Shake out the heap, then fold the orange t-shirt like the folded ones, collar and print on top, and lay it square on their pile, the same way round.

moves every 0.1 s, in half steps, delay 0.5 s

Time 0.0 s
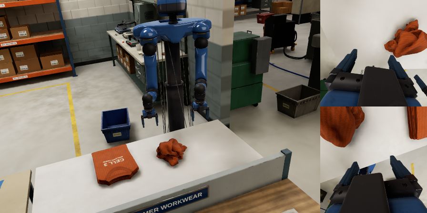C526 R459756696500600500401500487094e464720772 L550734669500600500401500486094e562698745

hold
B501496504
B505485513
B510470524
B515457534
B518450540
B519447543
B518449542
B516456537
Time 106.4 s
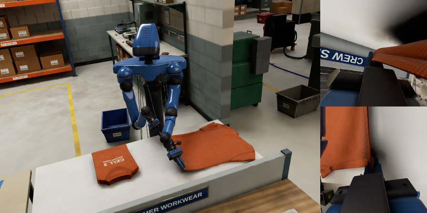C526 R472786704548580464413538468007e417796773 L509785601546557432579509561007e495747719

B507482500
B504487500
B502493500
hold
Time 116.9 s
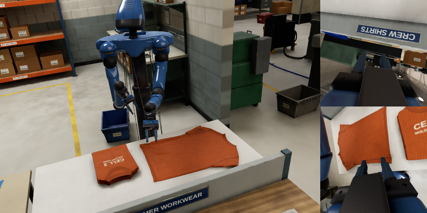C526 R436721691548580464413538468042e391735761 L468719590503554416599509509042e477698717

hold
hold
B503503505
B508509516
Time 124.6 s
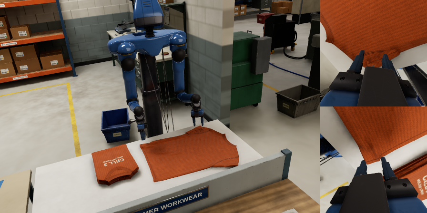C526 R442783694506599491503491400045e418738775 L553779724507599489402509519054e520739803

R494512507506484504500 L491520524505464507500
R496510506506486504500 L493516518505466507500
R498506505503492503500 L495510509504478505500
hold
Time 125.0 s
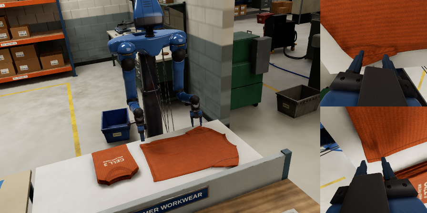C526 R440786696503600496514495401045e418738775 L551785731504600495400503491057e519739807

hold
hold
hold
R500512500497502499500 L501508502500498500497
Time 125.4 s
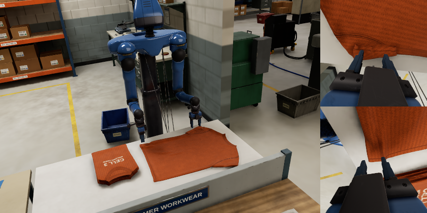C526 R439789698500600501525500403045e418738774 L549789736500600499406499466057e518739809

R501524502495502498500 L502518504500496500495
R501526502495502498500 L503520503500494500500
R503526501495502498500 L503520503500494500496
R503526501495502498500 L502520504499496498500
R503526501495502498500 L502520504499496498497
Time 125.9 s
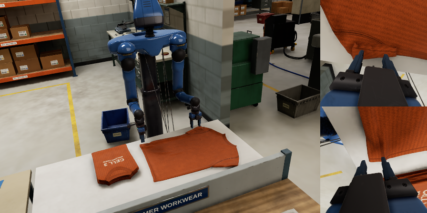C526 R439789698500600500525500403045e418738775 L549789736499600500406499465057e518739809

R501526502495502498500 L501520502500494500500
R501524502495502498500 L501518502500494500500
R501516502 L501512502
L501504502
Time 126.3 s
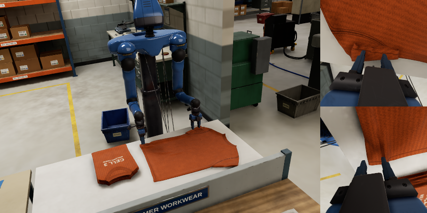C526 R439795698502600496523496403045e417737778 L549794736499600500408499461048e517739809

hold
hold
hold
hold
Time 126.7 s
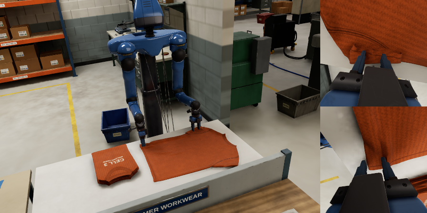C526 R440801699503600493522492403045e416737780 L550798737500600500410500457045e517738810

hold
L499498498
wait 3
R502504499 L500502500
R502508499499500498490 L500502500500500500490
R502508499499500498490 L502502499500500500490
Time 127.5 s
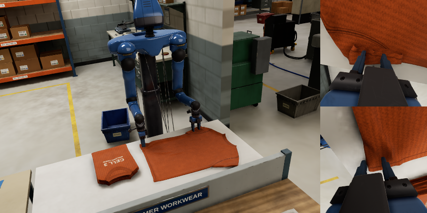C526 R440801699503600493522492403045e416737779 L550798737500600500410500457045e517739810

R500508500499500498490 L502500499500500500490
R501508497
L499500498
hold
R503506492497500499493 L501500497501500502494
L501500497
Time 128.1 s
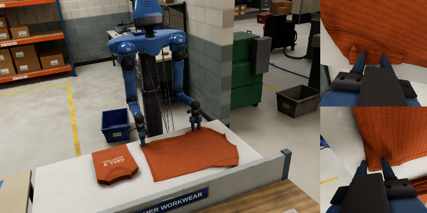C526 R439801699503600494522493403037e416737780 L550798737500600500410500457040e517738810

R501506493
L499500498
hold
hold
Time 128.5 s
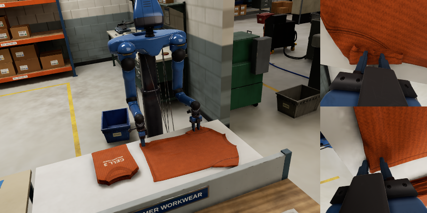C526 R440801699503600494522493403029e416737779 L550798737500600500410499457035e517739809

R503506492497500497491 L499500498500500500492
hold
R502506490497500499490 L499500498500500500493
hold
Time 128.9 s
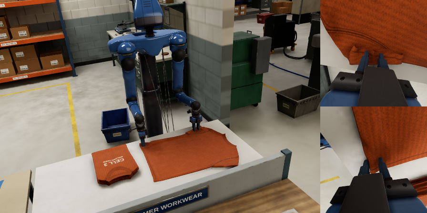C526 R440801699502600494522493403030e416737779 L550798737499600500410499457029e517739809

R502506490497500499490 L501500497502500499494
R501506493497500499490
R500506496500500500494 L500500500500500500495
R500506496502498499495
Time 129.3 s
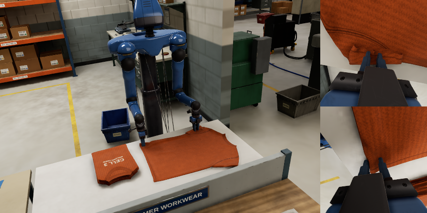C526 R440801699503600493521493403022e416737779 L550798737499600500410499457015e517739809

R500506496
R501506493500500500500
R501504493
hold
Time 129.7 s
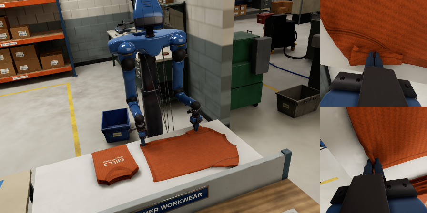C526 R440801697503600491521491403005e417737778 L550798737499600500410499457002e517739809

hold
hold
R499496498502500499500 L500484496500502500500
R499488498503500501500 L503468492500506500500
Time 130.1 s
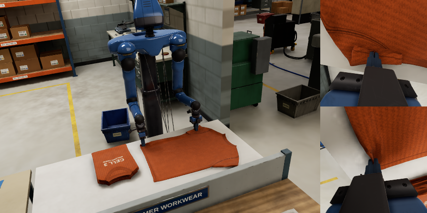C526 R440801696503600492522491403004e417738777 L550798737499600500410499457002e517739809

R499484498503498501500 L503462488500508500500
R501484497503498501500 L504462485500508500500
R500482496503498501500 L505464482500508500500
R500482496 L506466480500508500500
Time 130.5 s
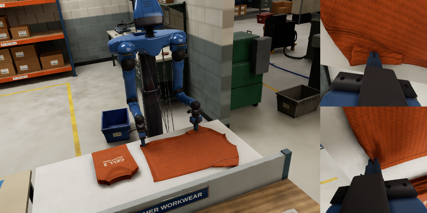C526 R441801696503600492522491403004e417738777 L550798737499600500410499457002e517739809

R501482493503498501500 L507468477500510500500
R502484490 L508468473500514500500
R504484485503498501500 L507468466500514500500
R505484482 L509470461500514500500
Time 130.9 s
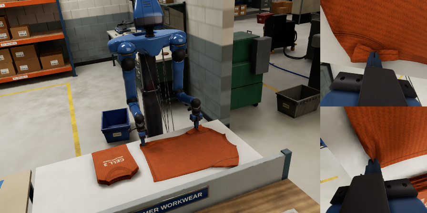C526 R441798695503600494523493403004e418738775 L551789734499600500407499463002e519739806

R506484480503500501500 L509472457500516500500
R506486480503500501500 L509474457500516500500
R503492488 L505484472
R500498496 L502494490
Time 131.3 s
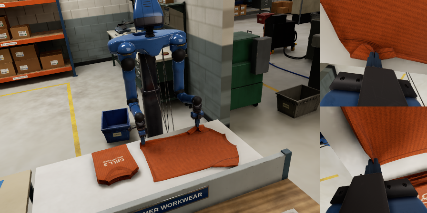C526 R441794693502600495524495403004e419739772 L552782728499600500404499471002e522740799

hold
hold
hold
hold
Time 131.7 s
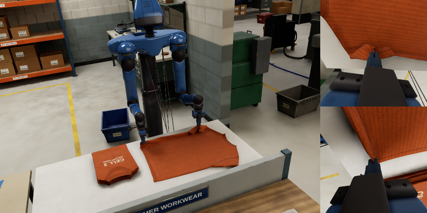C526 R442791689501600497525497403004e420739767 L554776719499600500402499482002e526740790

hold
R502500499
hold
hold
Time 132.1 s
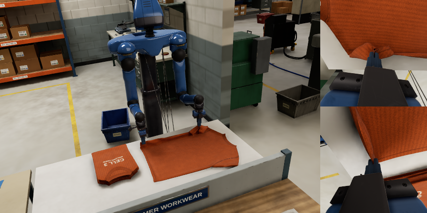C526 R442791689501600497525497403004e420739767 L554776719499600500402499482002e526740790

hold
hold
hold
hold
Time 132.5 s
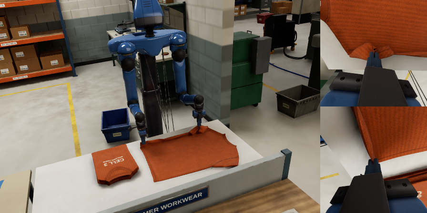C526 R442791688501600497525497403004e420739767 L554776719499600500402499481002e526740790

hold
R502494490503498501500 L505496476500508500500
R506490478505498502500 L511492449500514500500
R508490473508498503500 L513494440500516500500
R508494474508498503500 L513498440500516500500
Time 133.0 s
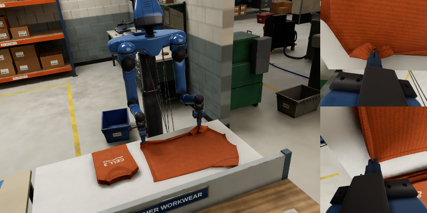C526 R442791688501600497525497403004e420739767 L554776719499600500402499481002e526740790

R508496474508498503500 L513498444500516500500
R507496477507498501500 L511498449500514500500
R506498480507498501500 L508500453500514500500
R506502478508500503500 L508504453498514501500
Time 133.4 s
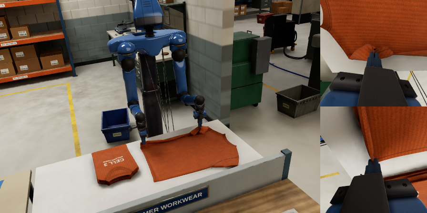C526 R443789685500600501526501403004e422740761 L556775710499600500401499490002e529739782

R507504475508500503500 L508508453497514499500
R507506475506498504500 L508514453499514498500
R507508477506498504500 L507518456500514500500
R507510477507500501500 L506520458500514500500
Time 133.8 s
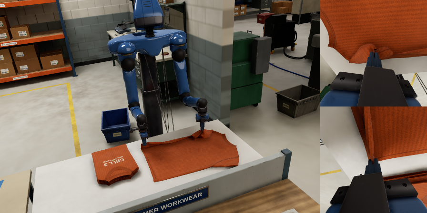C526 R445789679498600506527507404004e424740752 L558775699499600501400499501002e532736771

R506510480507500501500 L504520463500514500500
R505510481507498501500 L504522465498514501500
R505510482505498502500 L505524467498512501500
R504512485503500503500 L504528470499510498500
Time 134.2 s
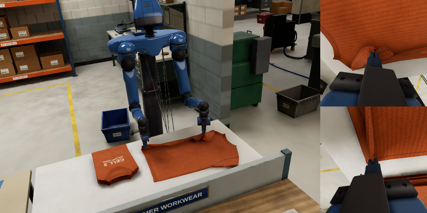C526 R447790674495599512528513405004e427739743 L560778688499600501401499511002e535733762

R504514485503500503500 L503532472499508498500
R503514488504500500500 L504532479500508500500
R503508492 L501520488
hold
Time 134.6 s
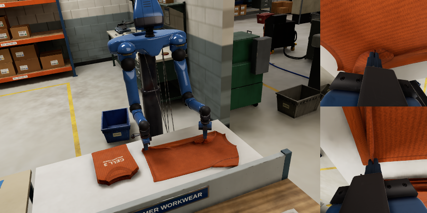C526 R448793670494598517528518406004e429737736 L561784680499600501402499521002e537730756

L500498500
R499500503
hold
hold
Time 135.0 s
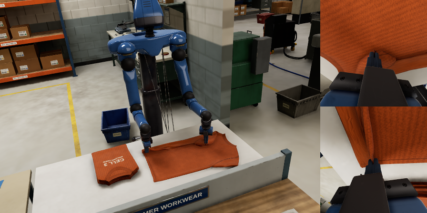C526 R449795667493598520528521406004e430736732 L562790676499600501404499527002e538727751

R500500500501500502500
L499500498
R500500496 L497504493500502500500
R502502490 L495508485500504500500
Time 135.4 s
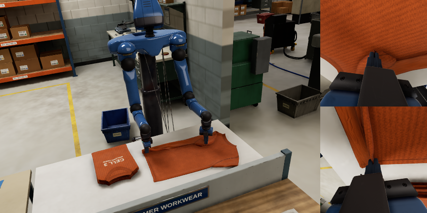C526 R449795667494598520528521406004e430736732 L562790676500600501404499526002e538727751

R504504489 L495508478
R504504489 L495508478498504501500
R502504490 L495508478
R502504490 L494508481500504500500
